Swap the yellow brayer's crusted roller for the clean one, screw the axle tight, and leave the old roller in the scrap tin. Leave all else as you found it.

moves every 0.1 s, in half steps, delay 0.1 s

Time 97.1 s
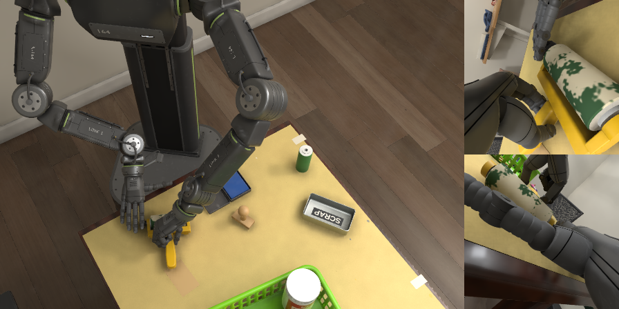C558 R435844413503592462508462408080t602501526i522624577m503629586r485621582l467603572e367778466 L459833385507592462599499515016t512476604i519448605m506447605r492464547l481465543e517736433

R507480448i502485515
R514504403i501486513
R513532412i499493506
R507548448i497503496e546504493
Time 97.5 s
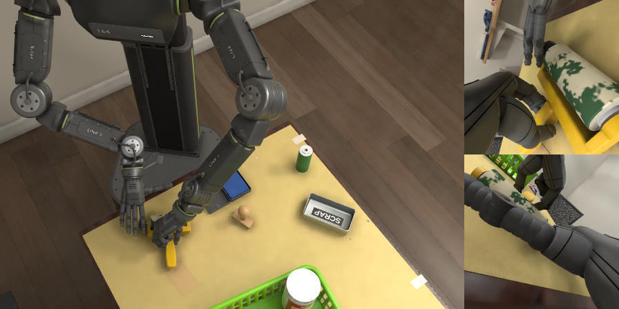C558 R436842406502593463509462408080t602501526i524610592m503629586r485621582l467603572e367776465 L459833385507592462599499515016t512476604i519448605m506447605r492464547l481465543e517736433

R499538498i498509491
R494520531i498513485
R490508552i499512484
R489500563i499507491
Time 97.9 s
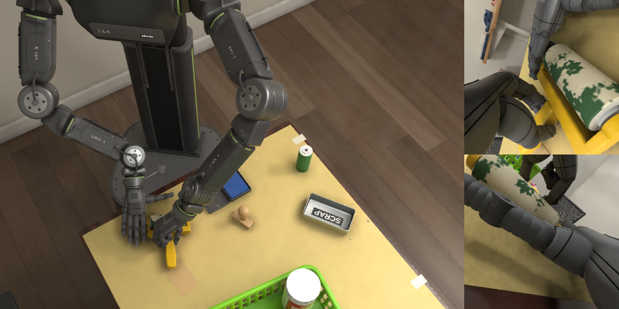C558 R437846405502593462509462408080t602501526i522623577m503629586r485621582l467603572e371777464 L459833385507592462599499515016t512476604i519448605m506447605r492464547l481465543e517736433

R488492567i500498504
R491482564i502495509e467504514
R493470539i503491513e473494502
R498460504i504489515e484484487
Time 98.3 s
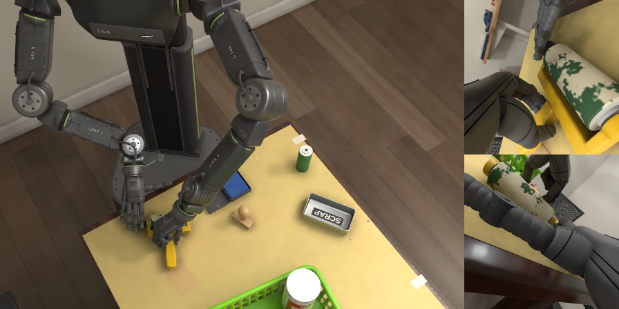C558 R435844414502593462509462408080t602501526i522627573m503629586r485621582l467603572e367779467 L459833385507592462599499515016t512476604i519448605m506447605r492464547l481465543e517736433

R507476445i503484518e513480474
R514502403i501483516e543482467
R513532412i499492507e555494479
R505548449i496503496
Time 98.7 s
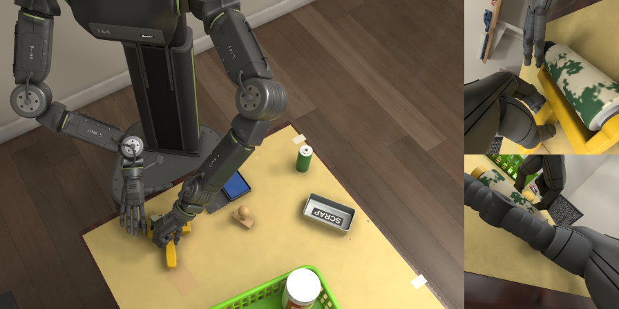C558 R436842406502593463509463408080t602501526i525610592m503629586r485621582l467603572e367776464 L459833385507592462599499515016t512476604i519448605m506447605r492464547l481465543e517736433

R497536497i496511489
R492520532i495512487
R489508553i496513482
R488502564i498509486
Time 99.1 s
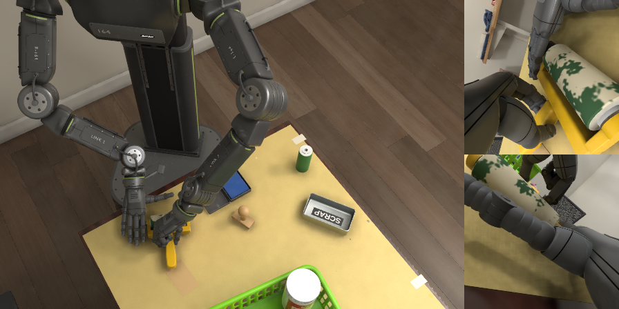C558 R437846404502593462509462408080t602501526i521623577m503629586r485621582l467603572e371777464 L459833385507592462599499515016t512476604i519448605m506447605r492464547l481465543e517736433

R488494567i501503497e467508517
R491484564i505494511
R495468538i508490515
R498460504i509485519
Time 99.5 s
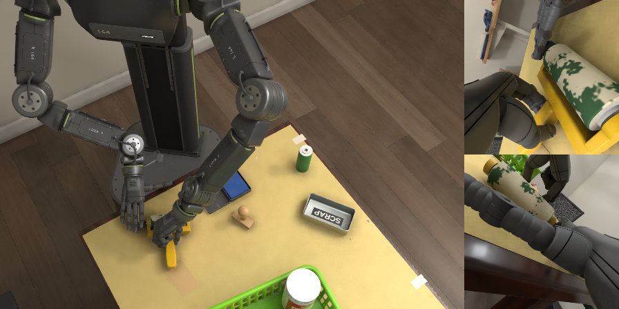C558 R435844414502593462509462408080t602501526i522628571m503629586r485621582l467603572e367779467 L459833385507592462599499515016t512476604i519448605m506447605r492464547l481465543e517736433

R507476445501500502500i507484518
R514502403i504489511e543480467
R513534412i499500500e556492477
R507548448i492507492e548502492
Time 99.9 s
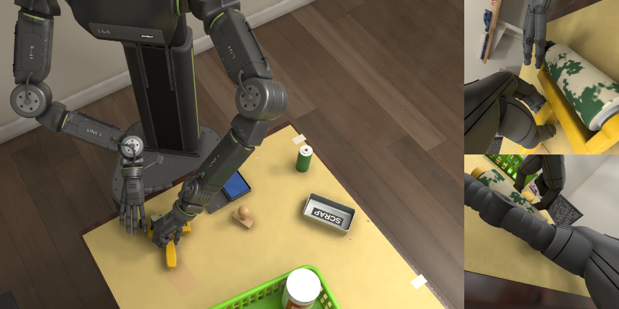C558 R436842406502593462509462408080t602501526i529613590m503629586r485621582l467603572e367777465 L459833385507592462599499515016t512476604i518448605m506447605r492464547l481465543e517736433

R499538498i486508492
R492522532i484507491
R489510553i487505490
R486504565i495505490
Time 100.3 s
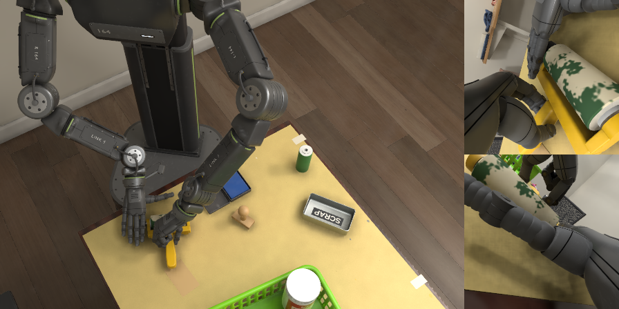C558 R437845404502593462509462408080t602501526i515625576m503629586r485621582l467603572e371777464 L459833385507592462599499515016t512476604i519448605m506447605r492464547l481465543e517736433

R484498569i505503494m501500500
R486490565i515500500e467506517
R492472540i516497506e471494503
R498460504i516492511
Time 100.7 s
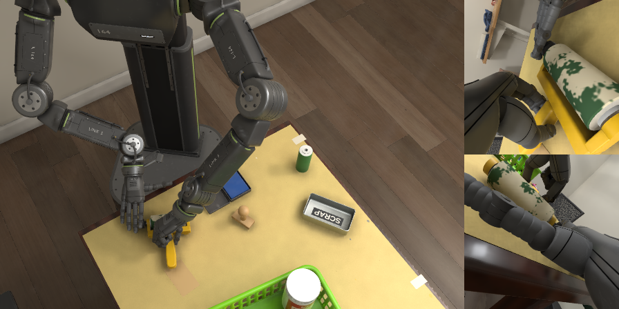C558 R435845413502593463509463408080t602501526i518629569m503629586r485621582l467603572e366779467 L459833385507592462599499515016t512476604i518448605m506447605r492464547l481465543e517736433

R507474445i513489512
R513500402i499493508
R513532412i491498504e555494479
R507548448i488502499e546504493 Lt508471488i500512496m498516493
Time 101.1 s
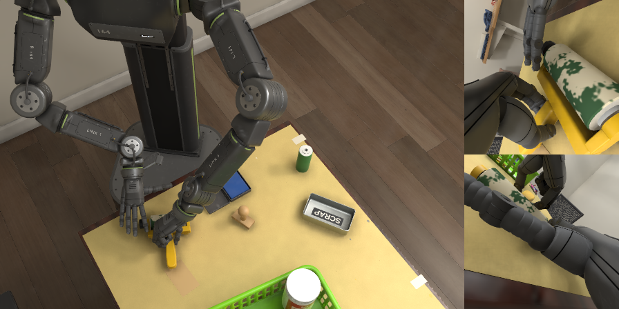C558 R436842406502593463509463408080t602501526i532618582m504629586r485621582l467603572e367777465 L459833385507592462599499515016t512476604i518448605m506447605r492464547l481465543e517736433

R499538498i489502498e521510506
R494520531i496501499e494510512
R489506553i497499501 Lm502513495
R488502564i500496505
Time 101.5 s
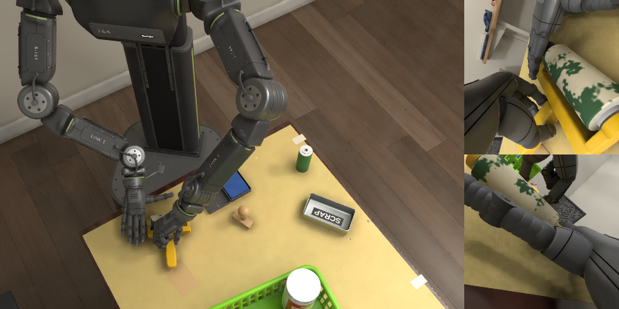C558 R437846404502593462509462408080t602501526i521624577m504629586r485621582l467603572e371777464 L459833385507592462599499515016t512476604i520448605m502447605r492464547l481465543e517736433

R489496569i501492510
R489490566i502489512 Lt507471488i498511496m500515493
R493474542i503489513
R495460519i504486515e477488493
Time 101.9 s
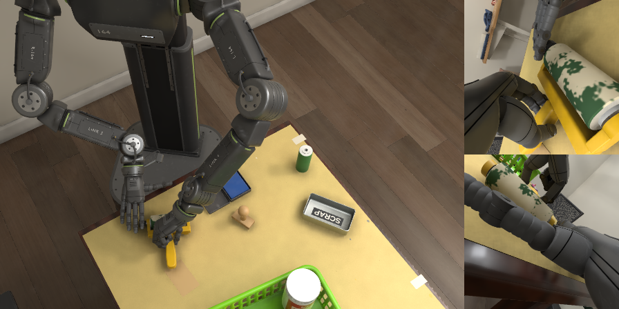C558 R435844412502593462509462408080t602501526i522625576m504629586r485621582l467603572e366779467 L459833385507592462599499515016t513476604i521448605m505447605r492464547l481465543e517736433

R496450527i503486514e474484493
R495450545i501485513e467494507
R492462548i499492507e471502516
Ri497504496
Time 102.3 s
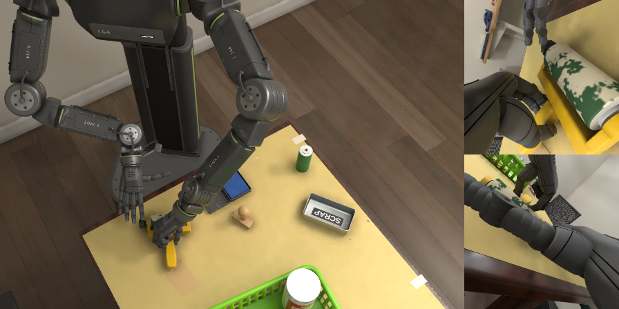C558 R435838417502593463509463408080t602501526i525611590m504629586r485621582l467603572e362777467 L459833385507592462599499515016t513476604i521448605m505447605r492464547l481465543e517736433

Ri498511491
R499496506i499511490
hold
Ri500502497
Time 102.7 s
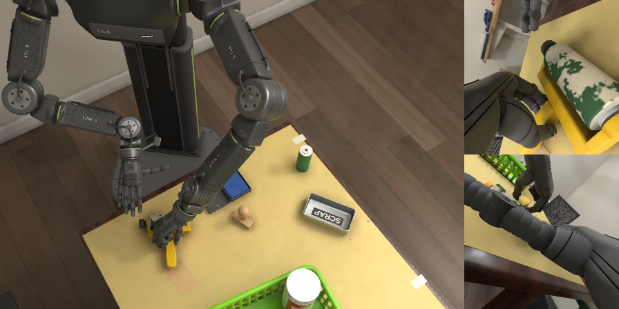C558 R434835421502593463509463408080t602501526i523619583m504629586r485621582l467603572e360778469 L459833385507592462599499515016t513476604i521448605m505447605r492464547l481465543e517736433

R500500497i500502497
R502506480
R504516458
R511528424
R514538401e553492473
